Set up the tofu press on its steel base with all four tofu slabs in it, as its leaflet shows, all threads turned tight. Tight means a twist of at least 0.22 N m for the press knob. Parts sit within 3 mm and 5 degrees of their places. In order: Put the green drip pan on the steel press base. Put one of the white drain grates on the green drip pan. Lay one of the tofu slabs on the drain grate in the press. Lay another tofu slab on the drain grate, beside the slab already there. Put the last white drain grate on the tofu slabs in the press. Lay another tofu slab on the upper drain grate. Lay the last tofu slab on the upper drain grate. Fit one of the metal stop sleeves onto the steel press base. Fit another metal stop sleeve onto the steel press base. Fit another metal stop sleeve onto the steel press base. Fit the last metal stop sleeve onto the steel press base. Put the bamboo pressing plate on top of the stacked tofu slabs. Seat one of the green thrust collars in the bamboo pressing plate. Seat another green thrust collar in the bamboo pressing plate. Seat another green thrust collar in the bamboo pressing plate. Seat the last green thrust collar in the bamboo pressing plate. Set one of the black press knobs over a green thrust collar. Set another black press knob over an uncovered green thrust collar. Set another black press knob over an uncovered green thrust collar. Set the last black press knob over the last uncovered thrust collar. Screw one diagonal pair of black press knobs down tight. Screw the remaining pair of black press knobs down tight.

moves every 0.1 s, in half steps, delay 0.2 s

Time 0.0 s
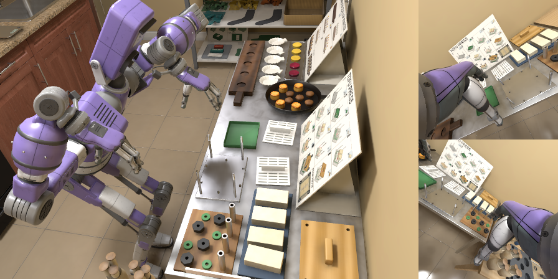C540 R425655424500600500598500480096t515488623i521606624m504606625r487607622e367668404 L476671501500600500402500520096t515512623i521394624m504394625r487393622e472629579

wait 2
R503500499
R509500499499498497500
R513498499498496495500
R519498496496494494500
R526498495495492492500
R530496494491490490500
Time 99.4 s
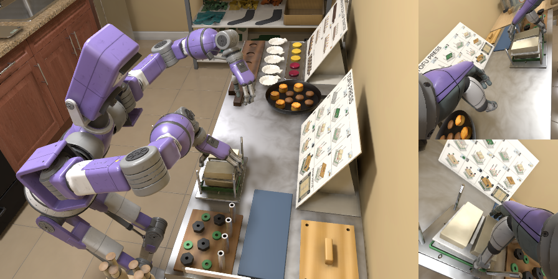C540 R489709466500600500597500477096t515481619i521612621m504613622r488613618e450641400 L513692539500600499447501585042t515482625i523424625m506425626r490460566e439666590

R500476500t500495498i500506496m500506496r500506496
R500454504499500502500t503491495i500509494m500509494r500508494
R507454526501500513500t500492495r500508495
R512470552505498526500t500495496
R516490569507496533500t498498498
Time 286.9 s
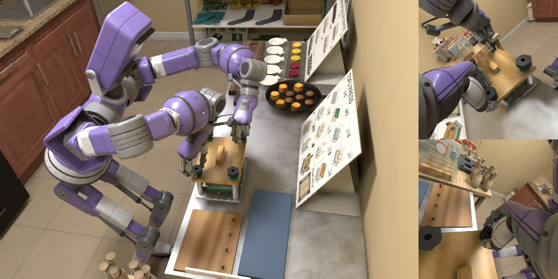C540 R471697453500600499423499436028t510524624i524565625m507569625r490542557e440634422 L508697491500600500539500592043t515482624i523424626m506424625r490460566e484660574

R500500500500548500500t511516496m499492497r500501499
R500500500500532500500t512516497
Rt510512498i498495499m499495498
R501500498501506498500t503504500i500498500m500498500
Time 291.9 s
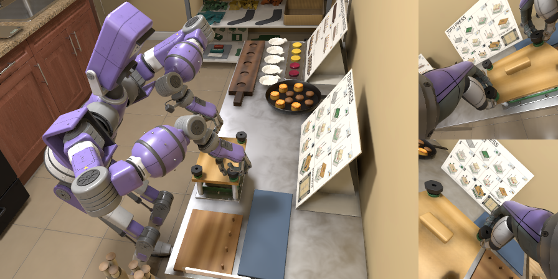C540 R499696447500600500600500498030t514523624i524569626m507569625r490540565e419653397 L480696497500600500400500501030t515476624i523430626m506430625r490459565e477636569

R502500501500590500500t502512498i499492499m500495499r500500497 L500500500500592500500t501483495i499511497m500509497r500500497
R502500501500608500500t502514497i499491498m500495499r500500497e572462558 L500500500499610502500t501488497i500508498m501506498e489550605
R502500501498612499500t503516496m500494498r500500497 L500500500499612502500t501487497i500509498m500507498r500500497
R502500501498608499500t504519495i499491498m500494498r500501497 L500500500498606499500t501485497i499509498
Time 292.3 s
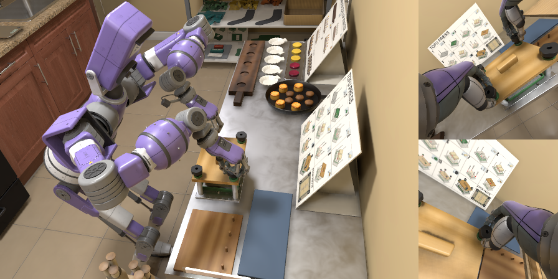C540 R499696447500600500588500453029t513524624i524568625m506567624r490540561e428648404 L480696497500600500412500548028t515474624i523431625m506431625r490459561e476643585

R502500501499602502500t505518495i498492498e564472574 L500500500498600499500t502482496i499510498m500508498r500499497
R502500501499600502500t506518496r500501498e552456580 L500500500500600500500
R503500499497600501500t506517496m500495499r500501499e543452583 L501500498500600500500r500499498e514556497
R503500499498602499500e537460581 L501500498500600500500t502483495m500508497r500499499
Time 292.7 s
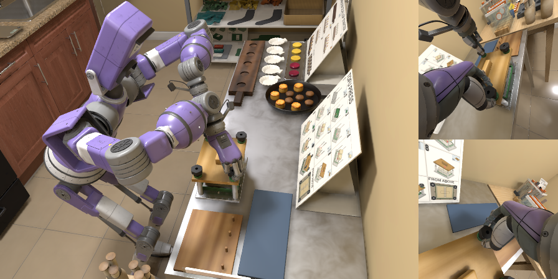C540 R499696447500600501531501405028t512524624i524567625m506567624r490541557e441641418 L480696497500600500469500595028t515475624i524431625m506431625r490459558e475653595

R503500497498608499500r500501499e538482575 L498500499500608500500t502484496i499509498
R503500497500612500500 L498500499500614500500t502485496i499508498m500507498r499499499
R503500497500614500500t506517496i499493498e532512555 L498500499500614500500t502486496m500506498
R501502496500616500500e527502558 L498502499500614500500
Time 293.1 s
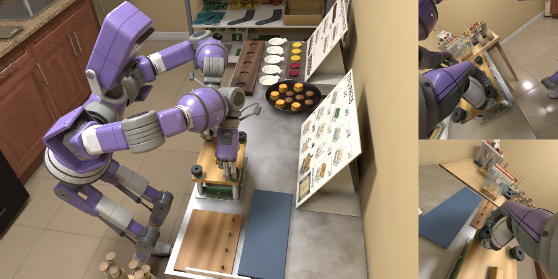C540 R499696448500600499459500409029t512524624i523567625m506567625r490542556e449637433 L480696497501600500541500591028t515475624i524431626m506431625r490458556e480663586

R501500496498614499500e522500554 L498500499502614501500t502486497i499507498e524500400
R501500496499592497500t504509498i500496499m500497499e513502533 L498500499503594499500t501492498i499504499m500503499
R502500494501554498500t500501500i500499500m500499500 L498500499503556499500t500499500i500501500m500501500
R501500496501522498500t500499500i500501500m500501500 L497500501503520499500t499500500i500499500m500499500
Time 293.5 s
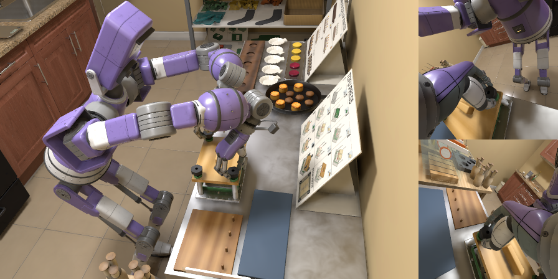C540 R499696448499600499406499466029t513524624i523568625m506567625r490543556e453638443 L480696497499600499594501534029t516476624i524432625m506432625r489457556e485665568

R501500496500508500500t500498500i500501500m500501500 L499500502503506499500t499500500i500498500m500497500
R501502498500484500500t501498500i500502500m500502500 L500500500501482496500t499500500i500497500m500496500
R501502498502438501500t501497500i500503500m500502500e491488490 L500502500501438498500t500501500i500496500m500496500
R500500500500402500500t501495500i500506500m500506500r500499503e482482474 L501500503500404500500t500504500i500494500m500495500r500501503
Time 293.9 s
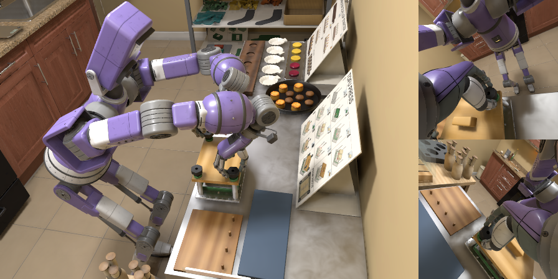C540 R499696447500600499402500481033t512522624i524569625m506570625r490543556e453638443 L480696497499600499598501519033t516479625i524430625m506430625r489457556e485665566

R499498502500388500500t502497500r500498506 L501500503500388500500t500505499r501502506
R501498503500388500500r500497507 L500500500500388500500t500503500i500498500r501502508e471478596
R500498500500388500500m501501500r500499506 L498500499500386500500
R498498499500392500500t501500500i500501500r500500504 L499498502498390499500t500499500r500501504
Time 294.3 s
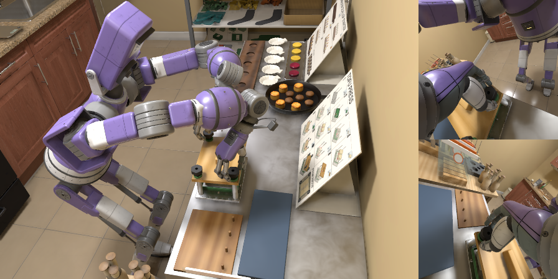C540 R499696447500600500436500423042t514518624i524575625m506575625r490541560e448633438 L480696497501600500564499577043t515483624i524424625m506425625r490459560e481662585

R500498500500398500500e459488435 L500496500498396499500
R500502500500400500500r500500502e461508425 L500500500497398501500
R500502500500402500500r500500501e456528414 L501500498498400499500r500500501
R498504499502404501500e452544413 L498502499498402499500
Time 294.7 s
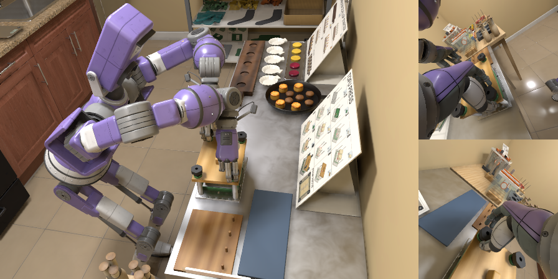C540 R500696447500600499509499400043t515518624i524576625m507576625r490540565e439631425 L480696497500600501492499600043t515482624i524424625m506424625r490460565e475653595

R500500500502400501500e447558411 L498500499500398500500
R501500498500394500500 L500500500500392500500
R499502497500388500500 L501500498501386498500
R499500497500388500500 L501498498501386498500
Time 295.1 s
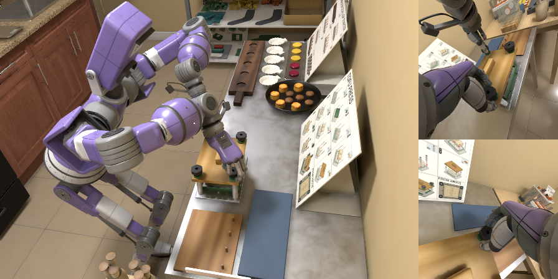C540 R500696448500600500573500431043t515518624i524576625m507576625r490540566e429641407 L480696497499600500428499569042t515482624i524424625m506424625r490460566e475642587

R501500498502390501500 L500498500501388498500
R501502498502394501500 L502500501503392499500e498464390
R501500498503422499500 L500500500503420499500
R503500499503464499500 L500500500503462499500
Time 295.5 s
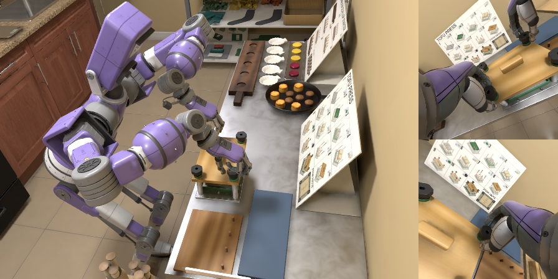C540 R499696447500600498600500504043t515518624i524576625m507576625r490540566e417650397 L480696497500600499400500497042t515482624i524424625m506424625r490460566e477634565

R502500501502490501500 L499498502
hold
hold
Ri500499500m500499500 Li500501500
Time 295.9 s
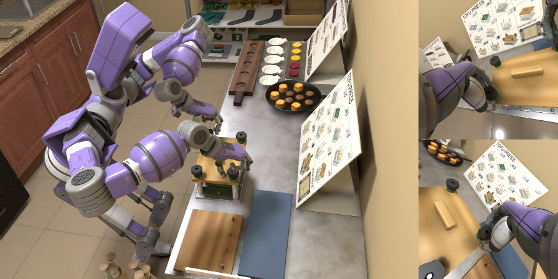C540 R500696447501600499595500530043t515518624i524576625m507576625r490540566e416652396 L480696497501600500404500471042t515482624i524424625m506424625r490460566e476633560

R500502500500492500500t500505500i500495500m500495500 L500500500500502500500t500495500i500505500m500505500
R500500500500486500500 L500500500499504502500i500505500
R500500500i500495500m500495500 Li500505500m500505500
Rt500504500i500495500m500495500 Lt500496500i500505500m500505500
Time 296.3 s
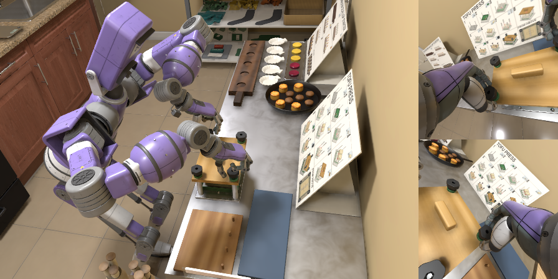C540 R500696447501600499594500533038t515520624i524573625m507573625r490540566e415652395 L480696497501600500404501472037t515480624i524427625m506427625r490460566e476633560

R500500500500504500500 L500500500500502500500i500502500
R500500500500508500500t500499500i500499500m500499500 L500502500500506500500t499500500i500500499m500499500
R500500500500514500500t501506499i499497499m499497499r500500499 L500502500500514500500t500494499i499504499m500502499r500500499
R498502499500524500500t502514497i499493498m499494497r500500497 L500500500500524500500t501487497i499508498m500506498r500500497
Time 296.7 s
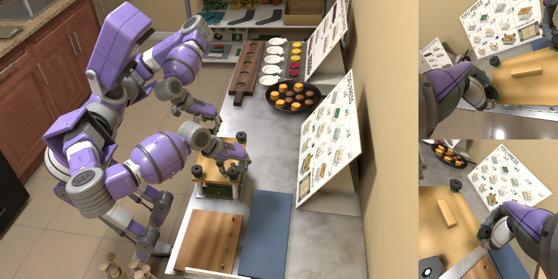C540 R500696447501600500594499534031t515522624i524569626m507569626r490540566e416652395 L480696497500600500404500474031t515477624i524430626m506431626r490460566e476633561

R498502499499552502500t502519496i499491498m499491497 L500500500500546500500t501482495i499511498m500509497
R500500500499582502500t502517496i499491498r500500497e530484518 L500500500500568500500r500500497
R501500503500602500500t502517496i498489498m500491498r500500497 L500500500500588500500t501484496r500500497e498528587
R501500503501608498500i498489497m500492497 L498500499500602500500t501486497i499509498
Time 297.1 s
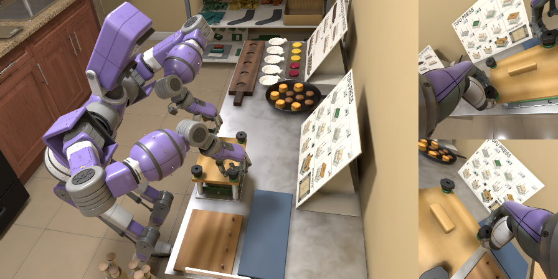C540 R499696447500600499600500506028t515525624i524569625m506567625r490540563e418650397 L480696497500600500400500498028t515475624i524431625m506432625r490460563e477636570

R502500501500612500500t503517496i498490498m500493498r500500497 L498500499500610500500t501488497i499508498m500506498r500500497e491552606
R502500501500612500500t503515496i499491498m500494498 L500500500500610500500t502486497i499509498m500507498
R502500501498608499500t504515496i499493498m501495498r500501497e572464575 L500500500499608502500t502484496i499510498m499508498r500499497e487550572
R502500501497600501500t504514497i499494498m501496498 L498500499497600501500t502483495m499509497
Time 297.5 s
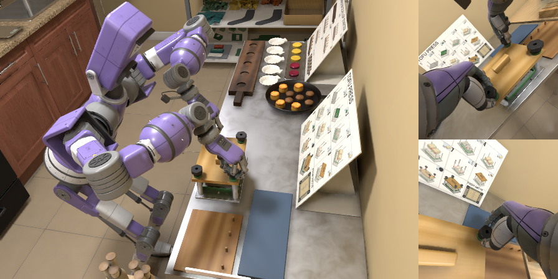C540 R499696447500600501576500435028t513524624i524567625m506566625r490540560e432644408 L480696497500600501424500565029t515475624i524431625m506432625r490460560e475645589

R502500501499598502500t505513498m500496499r500501498e557480574 L498500499497598501500r500499498
R502502501500598500500t505515497r500501499e548474576 L500500500500598500500m500508497r500499499e519560496
R503500499500600500500t505517496m500495498r500501499e540468580 L500500500500600500500
R503500499500608500500e538484573 L500500500500608500500t502484496r500499499
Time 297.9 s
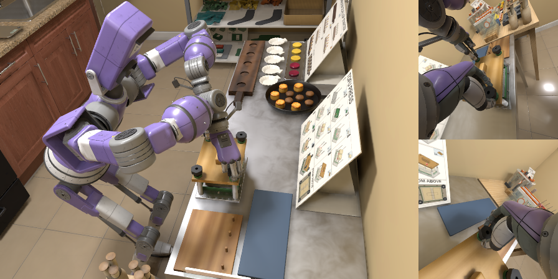C540 R499696447500600500514500401029t513523624i524567625m506566625r490541557e443639422 L480696497500600500486500599028t515475624i524432626m505432625r490459557e476656595

R503500499500612500500e539500566 L498500499500612500500
R503500497500612500500e533508558 L498500499500612500500
R503500497500610500500t507517496i499493498m500494498r500501499e527508553 L498500499500610500500
R501500496500610500500t508517496m500493498e524506550 L498500499501610498500
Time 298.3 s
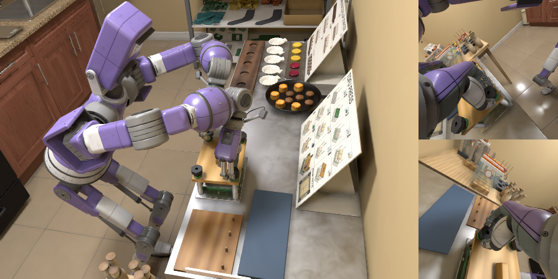C540 R499696448500600500441500419029t512523624i524567625m506567625r490542556e450637436 L480696497500600500559500581028t515475624i524432626m505432625r490458556e482664582

R501500496501596498500t505510498i499496499m500496499e514502536 L498500499501596498500t501490498i499505499m500504499e513496411
R503500497501558498500t500502500i500499500m500499500r500499501 L498500499503558499500t500498500i500501500m500501500
R501500496501522498500t499499500i500501500m500501500 L498500499503522499500t499500500i500499500m500499500
R501500498500508500500t500498500i500501500m500501500 L500500500503508499500t499500500i500498500m500498500
